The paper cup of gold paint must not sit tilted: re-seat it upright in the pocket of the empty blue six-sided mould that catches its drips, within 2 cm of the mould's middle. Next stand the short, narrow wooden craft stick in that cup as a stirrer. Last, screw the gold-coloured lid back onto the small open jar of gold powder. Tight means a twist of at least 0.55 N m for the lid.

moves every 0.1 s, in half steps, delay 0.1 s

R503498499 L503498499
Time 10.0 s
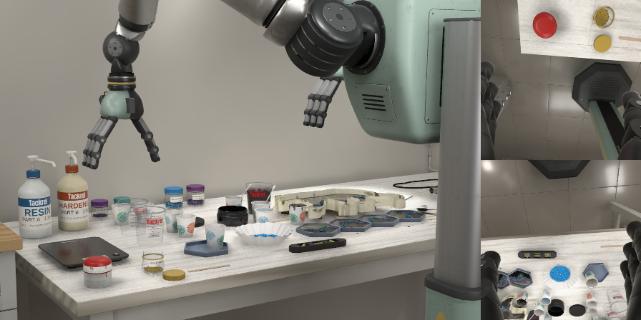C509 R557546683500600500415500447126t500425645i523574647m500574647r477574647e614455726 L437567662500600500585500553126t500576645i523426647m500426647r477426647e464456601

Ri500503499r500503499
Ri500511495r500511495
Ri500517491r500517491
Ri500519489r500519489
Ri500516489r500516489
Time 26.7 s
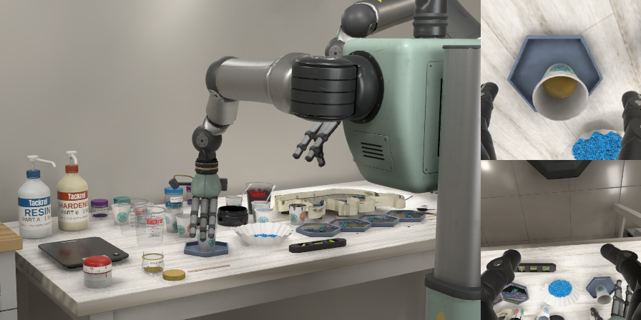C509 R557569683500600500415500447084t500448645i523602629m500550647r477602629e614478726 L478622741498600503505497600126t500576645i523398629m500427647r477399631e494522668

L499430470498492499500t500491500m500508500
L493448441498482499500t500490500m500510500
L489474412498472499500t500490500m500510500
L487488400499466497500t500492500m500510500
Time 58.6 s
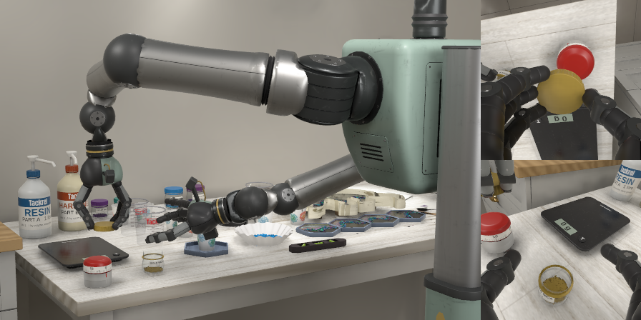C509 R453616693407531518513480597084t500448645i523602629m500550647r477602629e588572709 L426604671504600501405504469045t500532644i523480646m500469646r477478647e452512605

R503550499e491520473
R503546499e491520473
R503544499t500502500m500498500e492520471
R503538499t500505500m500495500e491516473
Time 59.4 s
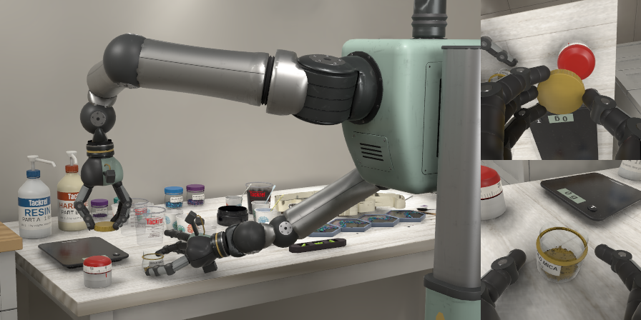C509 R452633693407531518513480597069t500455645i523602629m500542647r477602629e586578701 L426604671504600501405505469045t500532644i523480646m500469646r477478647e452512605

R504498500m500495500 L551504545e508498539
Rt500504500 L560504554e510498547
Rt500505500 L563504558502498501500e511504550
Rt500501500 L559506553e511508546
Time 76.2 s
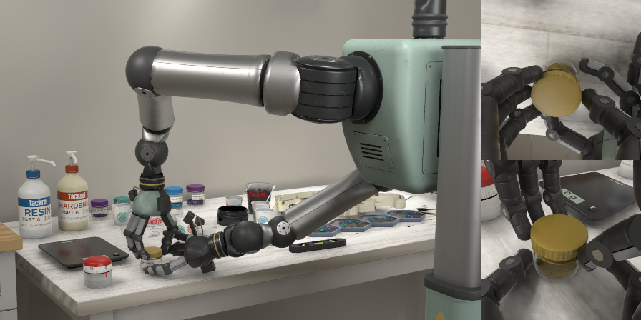C509 R452633694407531519513480597058t500461645i523603629m500537647r477598633e586578700 L449626694500600500582500557054t500532644i523471645m500461647r477471646e459518629

L504500497i500492501m500498500r500493500
Lt500502500i500498500m500501499r500498500
L503498499i500501500m500502500r500501500
Lm500503500
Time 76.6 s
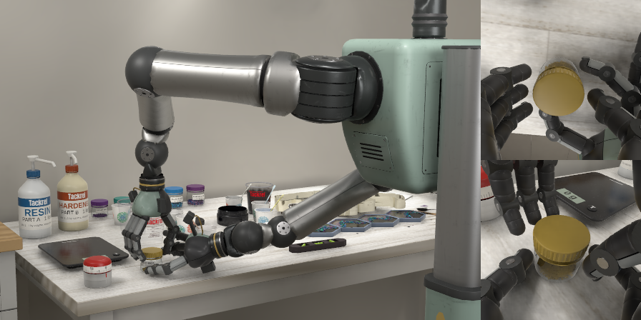C509 R452633694407531519513480597058t500461645i523603629m500537647r477598633e586578700 L449627694500600500582500557062t500538645i523462646m500459647r477462646e458518628

Lm500503500
L503498499500498500500m500503500
R500498500 L499494502500488500500m500503500
R498498499 L498492504500480500500
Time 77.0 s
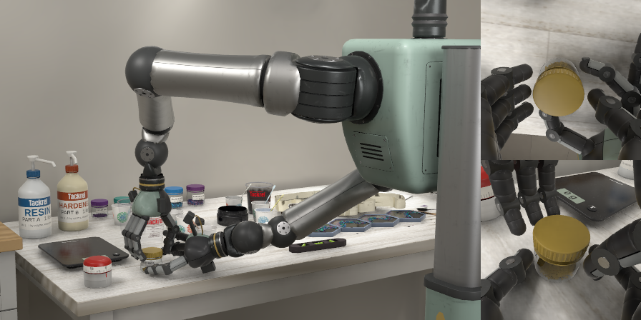C509 R452633694407531519513480597058t500461645i523603629m500537647r477598633e586578700 L449627694500600500582500557059t500538645i523463646m500461647r477463646e458518628

L501494503500486500500
R501496498
hold
Rt500502500m500498500 Lt500498500i500502500m500502500r500502500
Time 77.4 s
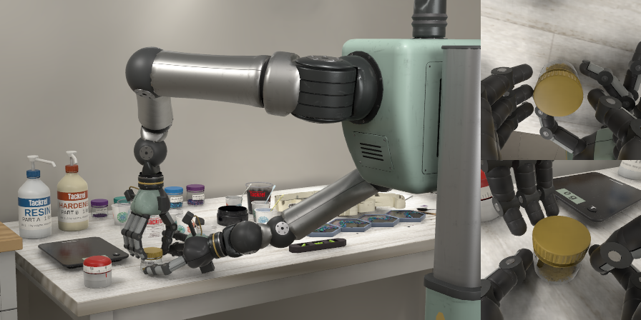C509 R451633694407531519513480597058t500461645i523603629m500537647r477598633e585578699 L449626694500600500576500565057t500538645i523463646m500463647r477463646e459519629

Rt500505500m500495500 Lt500495500i500505500m500505500r500505500
Rt500508500m500492500 Lt500491500i500508500m500509500r500508500
Rt500511500m500489500 Lt500495500i500505500m500505500r500505500
Rt500503499m500496499 Lt500499500i500505500m500501500r500505500
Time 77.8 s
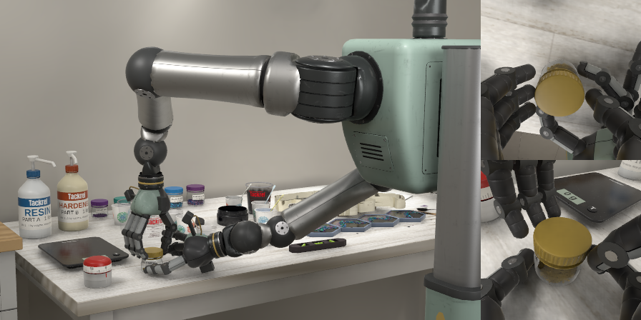C509 R451633694407531519513480597048t500466645i523603629m500531647r477598633e585578699 L449626694500600500576500565048t500533645i523468647m500468647r477468647e459519629

Rt500509498i500497503m500485496r500503498 Lt500501500i500505500r500505500
Rt500519494i500495505m500471489r500499500 Lt500489497i500504499m500506498r500504499
Rt500526491i500494505m500463484r500496503 Lt500479494i500508498m500512497r500508498
Ri500494505r500494505 Lt500472490i500511497m500516496r500511497
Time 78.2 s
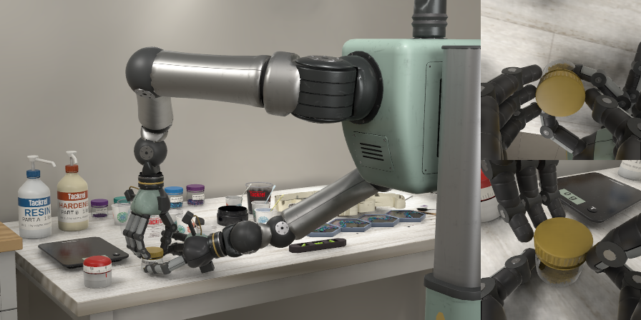C509 R451633694407531519513480597043t500468645i523601631m500528646r477598633e585578699 L449626694500600500576500565048t500533645i523473646m500468647r477473646e459519629

Rt500528491i500494505m500462484r500493505 L501500498t500475492m500518496
Ri500493505r500493505 L501502498t500475491i500508498m500521495r500512497
Ri500493505r500494504 L501506498499506502500
Rr500494504 L501510498499516502500
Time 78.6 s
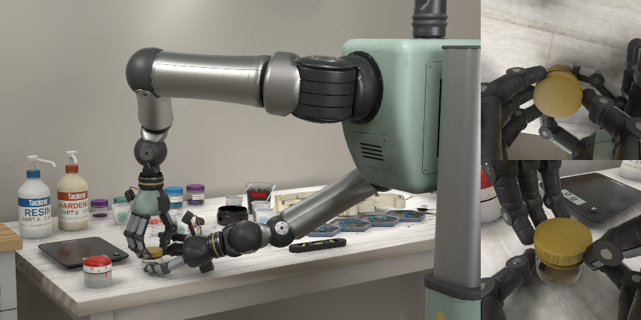C509 R451633694407531518513480597041t500469644i523592638m500528646r477590639e585578699 L449626695500600500577500564045t500529644i523477645m500467647r477475646e459519629

Ri500495503 L499510497500526500500
L499510497500534500500
L499512497500538500500
Rt500529490i500497501m500464485 L501512498500540500500
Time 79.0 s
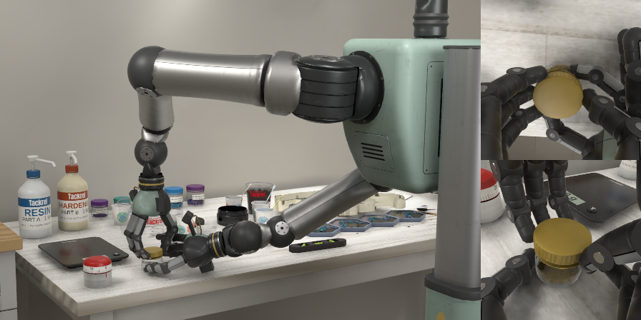C509 R451633694407531519514481597041t500468645i523586642m500527645r477585642e585579699 L449626694500600500588500548044t500529644i523477645m500467646r477476645e459518630

L501512498500542500500t500475492i500508498m500519497r500510498
Ri500497502m500466486r500501499 L500510500502544501500
R504500497t500530489i500495502m500467487 L500510500502544501500
Ri500496502m500467488r500499500 L500512500500540500500
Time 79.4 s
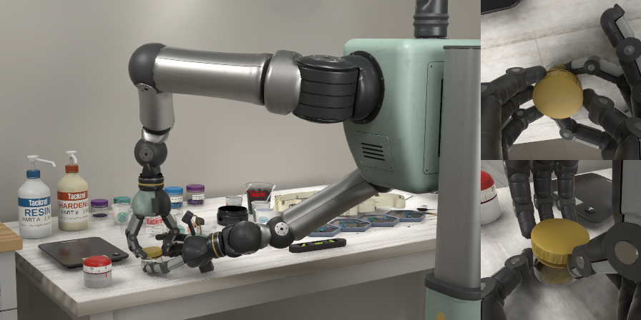C509 R451633694407530521516481597041t500466646i523583643m500525644r477585642e585579698 L449626694500600500597500522045t500529644i523476645m500467647r477477645e459516630

Ri500498501r500498501 L502512501499528502500
Ri500498501r500497502
hold
hold
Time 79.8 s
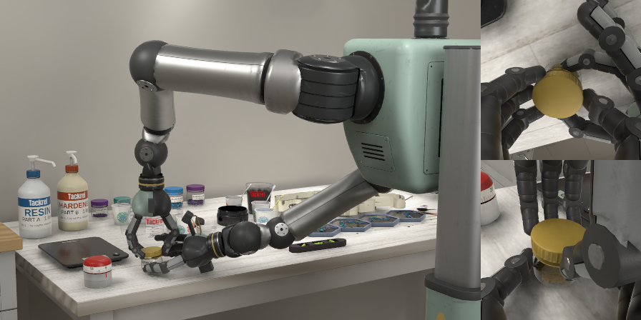C509 R451633694407530521516481597041t500466646i523580645m500525644r477583643e585579698 L449626694500600500599500511045t500529644i523476646m500466647r477477645e460516631

Rt500516496i500501500m500483496 L499506502500496500500t500487497i500505499m500510499r500504499
Rt500499500m500499500r500501499 L501502503500484500500t500501500i500501500m500501500r500501500
Rm500499500 L502502501502488501500i500499500m500499500r500499500
Rt500499500m500499500
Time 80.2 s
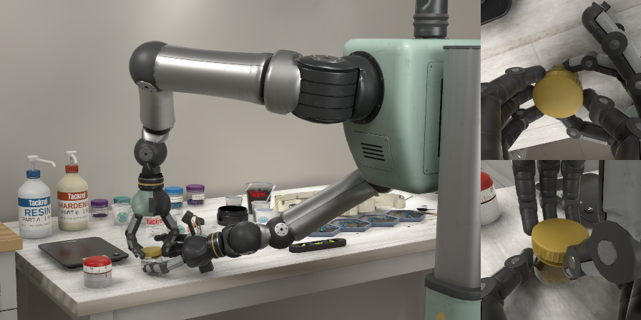C509 R451633694407530521515481597044t500466646i523580645m500528644r477582644e585579699 L449626694500600500598500520047t500531644i523476646m500466647r477476645e459516630

Rt500499500m500499500 Lt500499500i500498500m500499500r500499500
Rt500499500 Lt500501500i500498500m500499500r500498500
Rt500495500i500501499m500503500r500502499 Lt500504500i500494500m500495500r500494500
Rt500492499i500510494m500509501r500510494 Lt500509501i500486501m500493500r500485501
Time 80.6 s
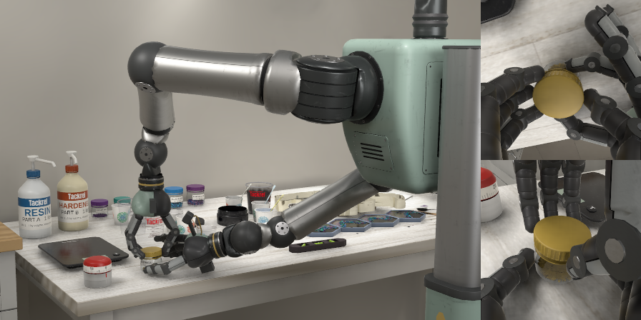C509 R451633694407531519513480597047t500464646i523580645m500529645r477583643e585579699 L449627694500600500598500520049t500531644i523475646m500465647r477475645e459516630

Rt500494499i500513492m500511502r500513491 Li500485501r500484502
Rt500498499i500514492m500508501r500512492 Lt500505501i500492501m500498500r500491501
Ri500513491m500503501r500510492 Li500498500m500501499r500498500
R505496498t500499500i500510492m500502500r500507494 L503494499t500503500i500499500m500500499r500499500
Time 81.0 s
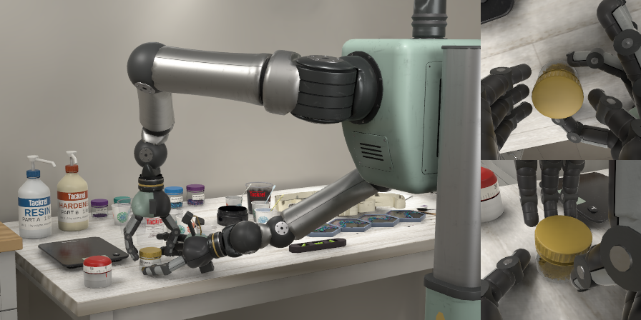C509 R451633694407531519513480597063t500458645i523593637m500539646r477597634e585578699 L449627694500600500598500519063t500539645i523461647m500459647r477461647e459516630

R517490497t500495500i500507494m500505500 L503480499t500504500i500498500r500498500
R529484494t500492500m500508500 L503464499t500503500m500499500
R541478493i500504496 L500440496
R546472492 L496424489500498500500
